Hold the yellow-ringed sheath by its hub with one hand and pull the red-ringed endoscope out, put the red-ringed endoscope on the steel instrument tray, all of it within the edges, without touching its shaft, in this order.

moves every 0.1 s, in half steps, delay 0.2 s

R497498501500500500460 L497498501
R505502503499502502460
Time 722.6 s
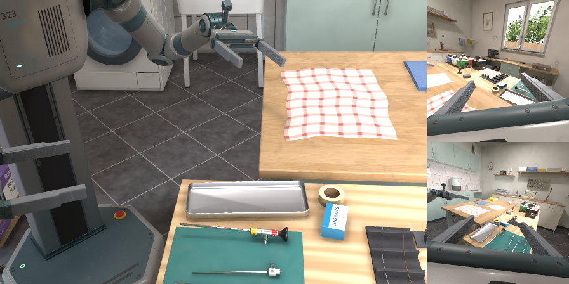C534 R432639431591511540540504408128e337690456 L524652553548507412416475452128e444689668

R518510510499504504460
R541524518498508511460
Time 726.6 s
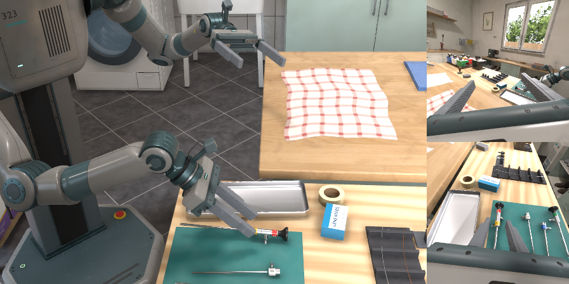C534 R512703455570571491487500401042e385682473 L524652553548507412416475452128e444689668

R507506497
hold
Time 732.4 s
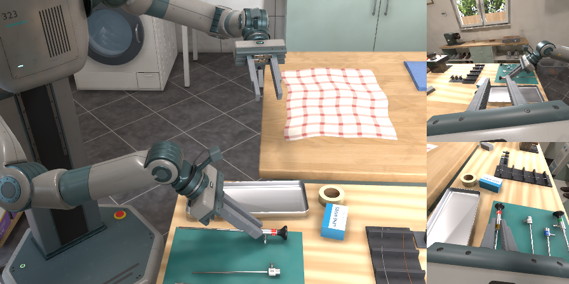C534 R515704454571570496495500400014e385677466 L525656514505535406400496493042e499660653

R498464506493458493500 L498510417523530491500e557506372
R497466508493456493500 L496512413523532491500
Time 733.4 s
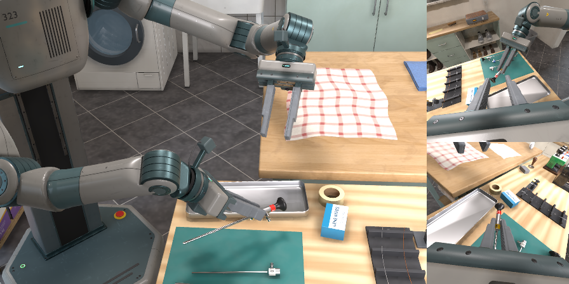C534 R515692455569566530548489413014e387664456 L525663482475561425406503534042e516657605

R496472492490456493500 L486550435521530490500
R496476492493458493500 L484552446518526491500
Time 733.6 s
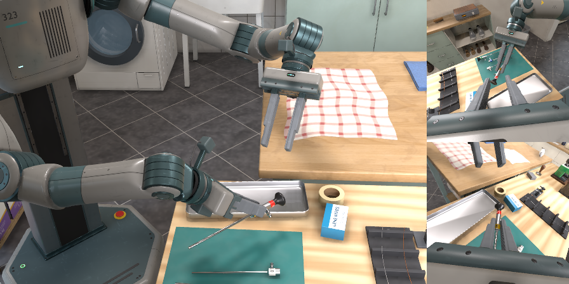C534 R515690455565566539561486422014e391657455 L525667474468568434411502545042e517654589

R496480492493466496500 L485546461514518493500
R496486495495476497500 L488536475511512495500
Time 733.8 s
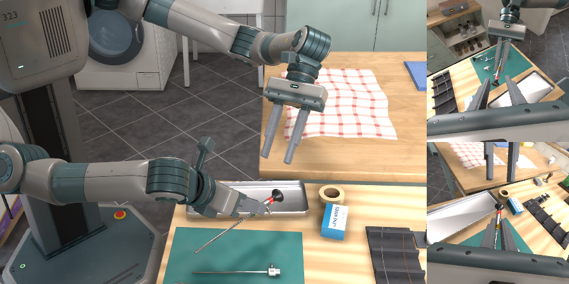C534 R515688455561565545570482431014e395651455 L524672468464572441415501553042e516652580

R496490499497486498500 L492522487
hold
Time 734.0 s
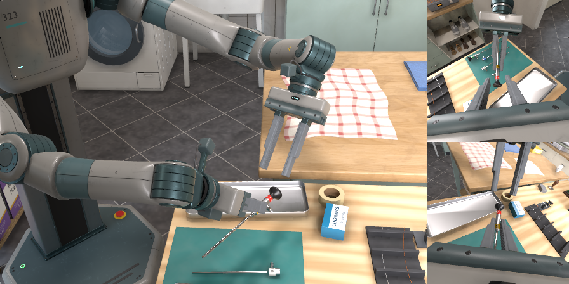C534 R515686454557565550577480439014e399646456 L523676465462575446418500557042e515651575

hold
L497498498501500498500
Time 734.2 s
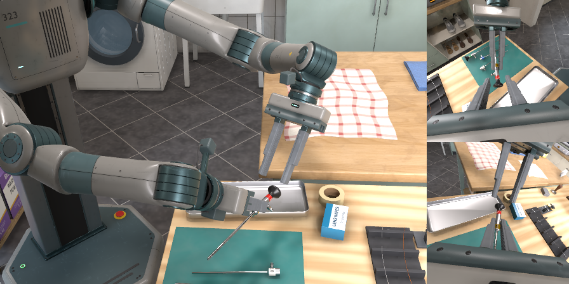C534 R515686454555566552579479442014e401644457 L522678464462576448419499559042e515651574

hold
hold
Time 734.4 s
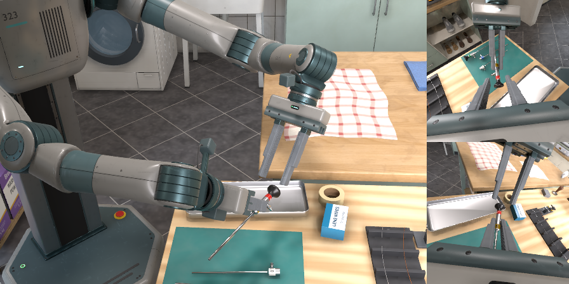C534 R515686454555565552579479442014e401644457 L522678464462576448419500559042e515651574

hold
L496496502
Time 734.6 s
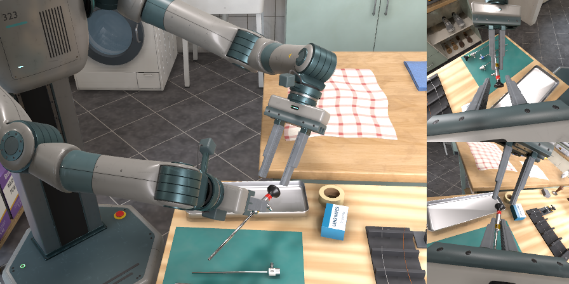C534 R515686454555565552579479442014e401644457 L522678464462577448419500559042e515650573

L496494502
R493494503
hold
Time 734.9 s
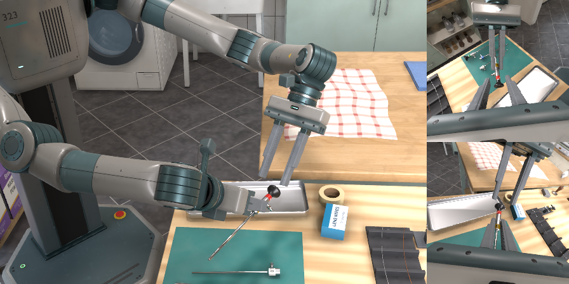C534 R515686454555565552579479442014e401644457 L522678464462577448419500559042e515650574

R493496503
hold
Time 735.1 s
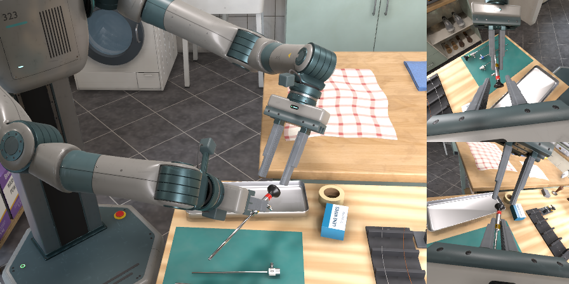C534 R515686454555566552579479442014e400644456 L522678464462577448419500559042e515650574

hold
L490510493
L484522484
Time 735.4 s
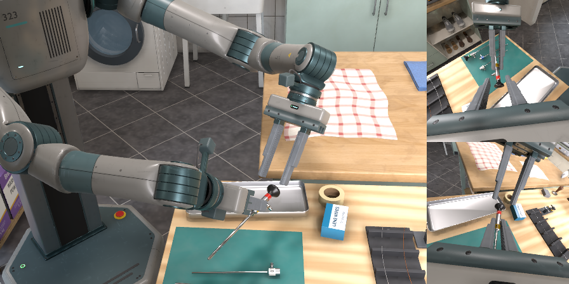C534 R515686454555565552579479442014e400644456 L522678464462577448419500559042e515650574

L476538474500502500500
L474542470
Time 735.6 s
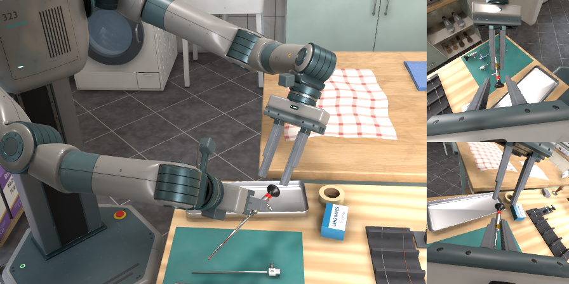C534 R515686454555565552579479442014e400644456 L521679463462577448419500559042e514651573

L478536476
L482526483
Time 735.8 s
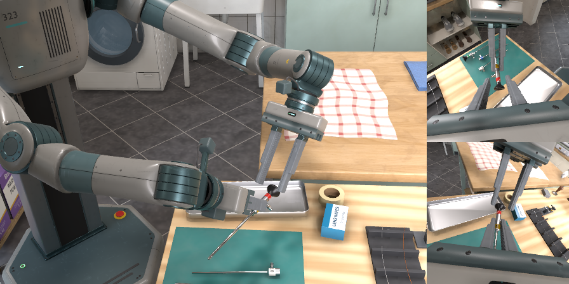C534 R515686454555565552579479442014e400644456 L520683460462577449420500559042e513653571

hold
hold
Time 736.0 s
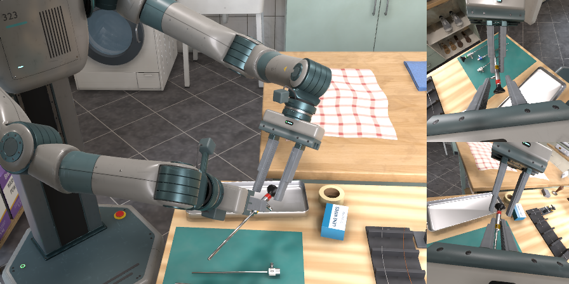C534 R515686454555565552579479442014e400644456 L518685458461577449420499560042e512654570

hold
L497498501500500500460
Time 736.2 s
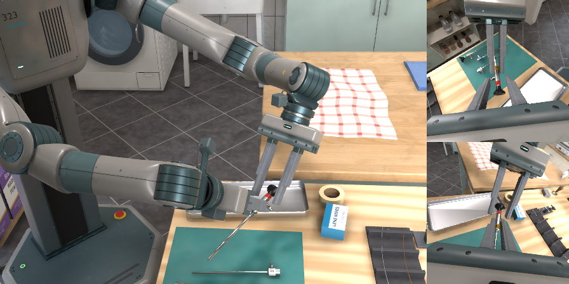C534 R515686454555565552579479442014e400644456 L518686458462577449420500559042e512654570

L497498501500500500460
L497498501500500500460
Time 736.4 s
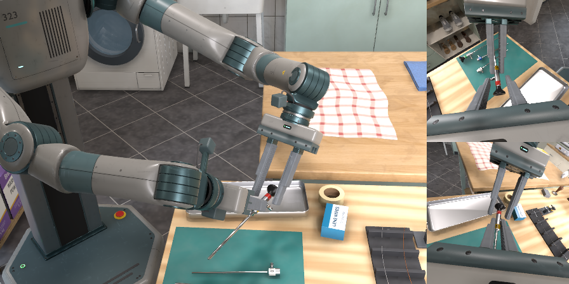C534 R515686454555565552579479442014e400644456 L518686458462577449420500559042e512654570

L497496501500500500486
hold
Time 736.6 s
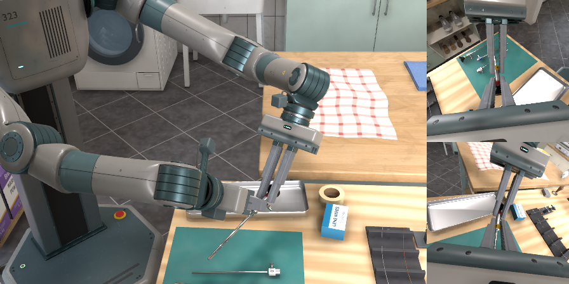C534 R515686454555565552579479442014e400644456 L518687458461577449420499559013e512654570

L499496504
L503496507
L505498511
L505498513
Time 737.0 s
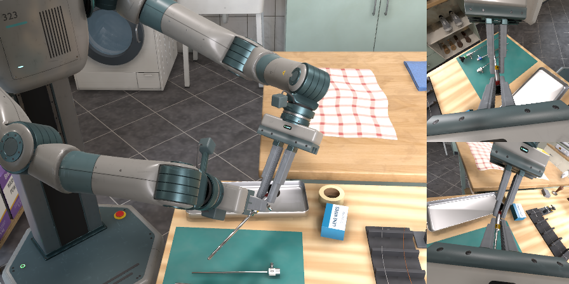C534 R515686454555565552579479442014e400644456 L518686458461577449420499559013e512654570

L509498516
L509496518
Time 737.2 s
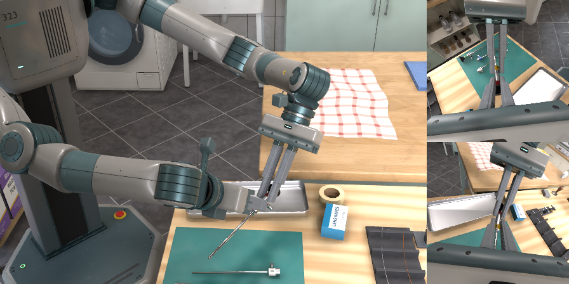C534 R515686454555565552579479442014e400644457 L518686459461576448420499560013e512654570

L513496521
L513496523
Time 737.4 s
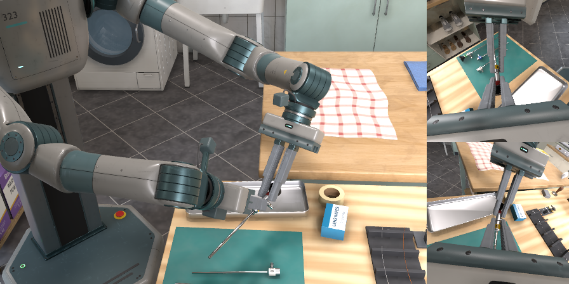C534 R515686454555565552579479442014e400644457 L519687459461576448420499559013e512654571

L520496531
L528496541
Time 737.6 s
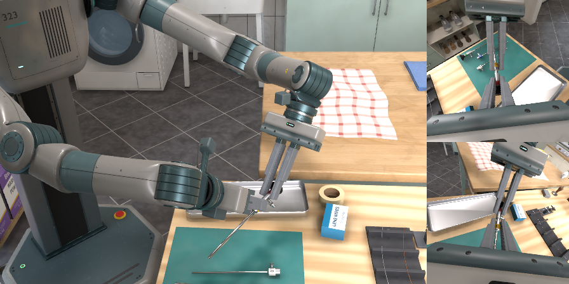C534 R515686454555565552579479442014e400644457 L520686461461576448420499559013e513654573

L540496556
L549496571
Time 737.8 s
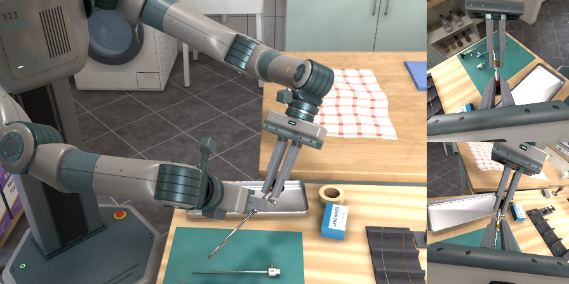C534 R515686454555565552579479442014e400644457 L522686463461576448420499559013e514654575

L560498586e514496555
L568496596e513494559
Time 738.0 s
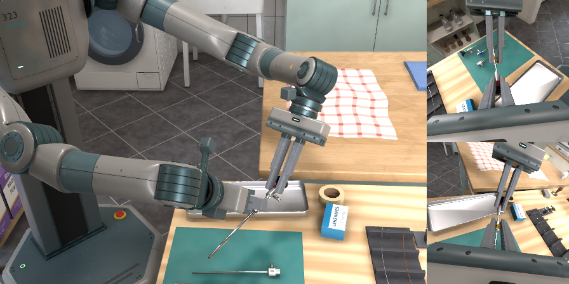C534 R515686454555565552579479442014e400644457 L525686467461576448420499560013e515653579

L572498601
L574496605
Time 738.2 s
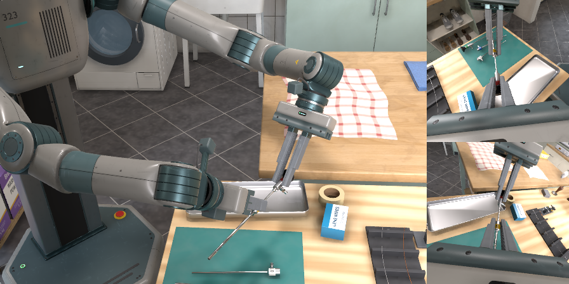C534 R515686454555565552579479442014e400644456 L530687475461576448420500559013e516653584

L570498600
L564496591
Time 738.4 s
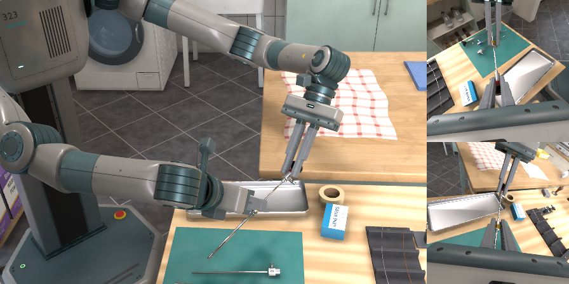C534 R515686454555565552579479442014e400644456 L536687483462576448419500559013e517652590

L551496575
L539496557
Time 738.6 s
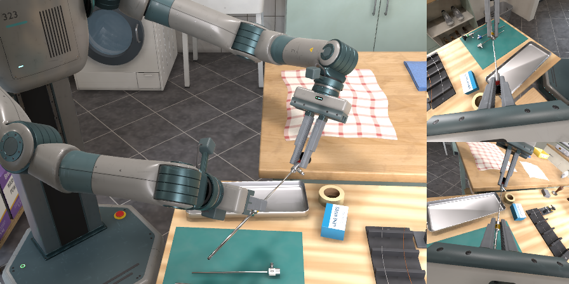C534 R515686454555565552579479442014e400644456 L542687491462576448419500559013e518651595

L523496534
hold
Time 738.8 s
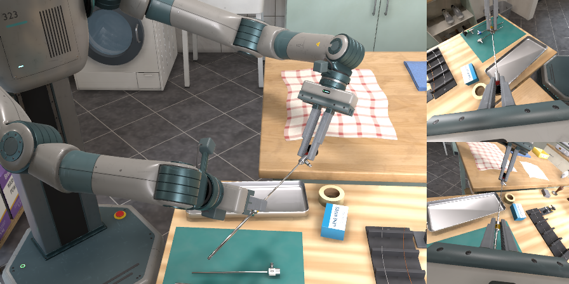C534 R515686454555565552579479442014e400644456 L547687497461576448420499559013e519650597

hold
hold
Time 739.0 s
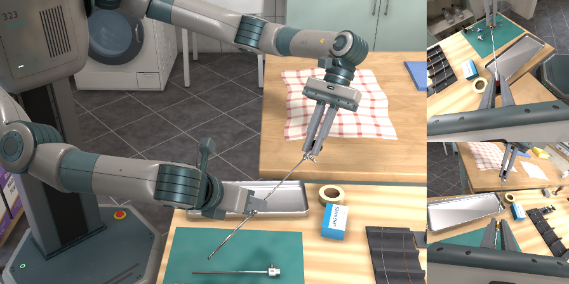C534 R515686454555565552579479442014e400644456 L549687500461576448420499559013e519649598

hold
R497496505500506500500 L493498507500494500500
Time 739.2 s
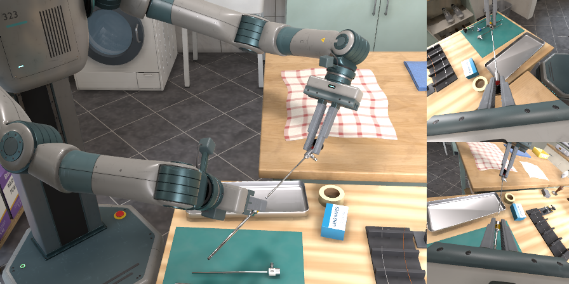C534 R515686454555565552579479442014e400644456 L549686500461577449420499559013e519649598

R497498508503514499500 L486498514500488500500
R497502512504526501500 L473498525500476500500
R496504517509536501500e451576501 L462496535500468500500
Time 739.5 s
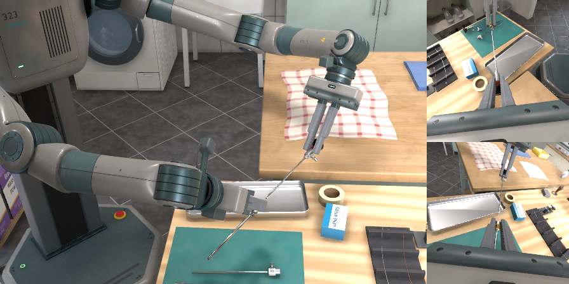C534 R515686454556566551578479441014e399646456 L549687501462577448419499558013e519650601

R498508518510544499500e447584503 L450496541500460500500
R499514516513548499500 L445494542500456500500
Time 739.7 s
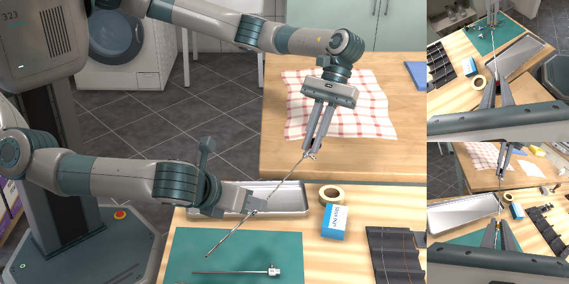C534 R515686455559565548574480435014e395652455 L547687503466577446415499553013e518651608

R499520509511548498500 L443496539499452502500
R499524504513548499500 L442494533501452503500e478498594
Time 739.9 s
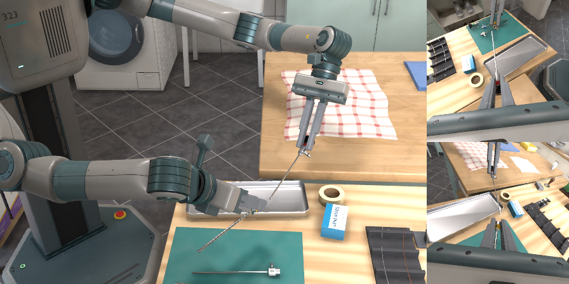C534 R515687456564564542565483426014e390659455 L543687506473577443409500542013e517652618

R500526500511548498500 L441496527501452503500
R500526500512550501500 L439496522502452501500
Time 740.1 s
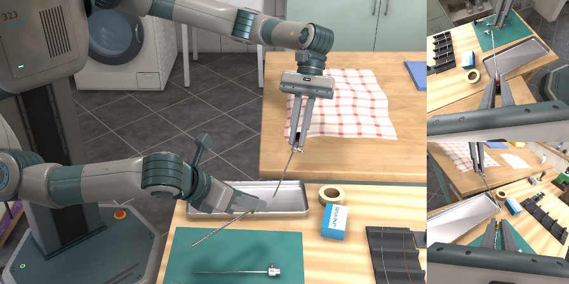C534 R515689457570563534554485417014e386665456 L539687509481577439404500529013e515651627

R499526497510550499500 L437496518502452501500
R498526496510550499500 L436496512502452501500
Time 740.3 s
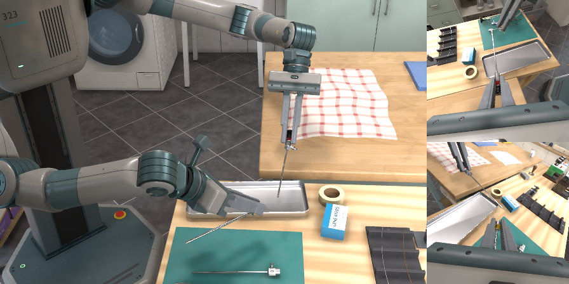C534 R515691457574562527542488410014e383669458 L534686511489578438401499516013e513651633

R499528494510550499500e491552545 L436496505499452502500
R499530494512550501500 L438498499499452502500
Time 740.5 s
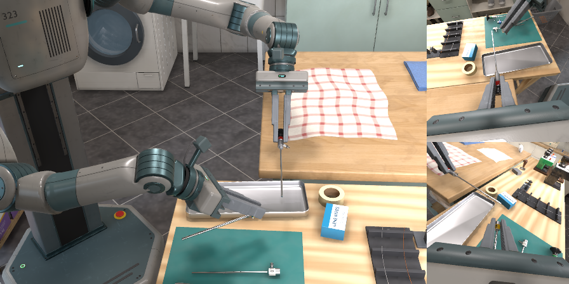C534 R515694456577562518529491405014e381673460 L530686513498578437400499502013e512650637

R500530493512548501500 L438500495500452500500
R497532493510546499500 L441500491502452501500
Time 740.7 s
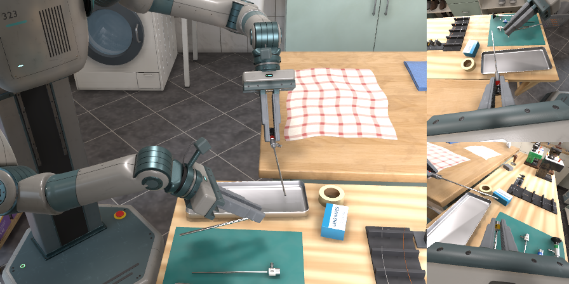C534 R515696456579561509516494401014e381677464 L525686513506578438401499489013e511652638

R496534492507538500500 L441500487502452501500
R495536497504528501500 L442500483502452501500
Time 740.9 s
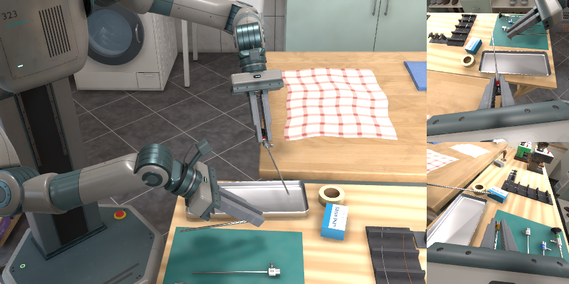C534 R516699455579561500502497400014e381681468 L520687513514578439403499476013e510655635

R497528498 L444502476500450500500
R498522499500508500528 L446502473500450500500
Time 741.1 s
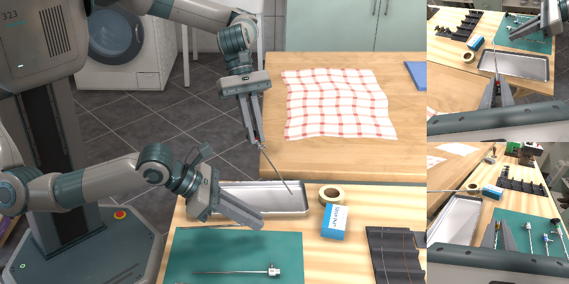C534 R515701455579561495494499400014e381683470 L517687512520578441406498466013e510658633

L445506470502450501500
L446506469503450499500e477556366
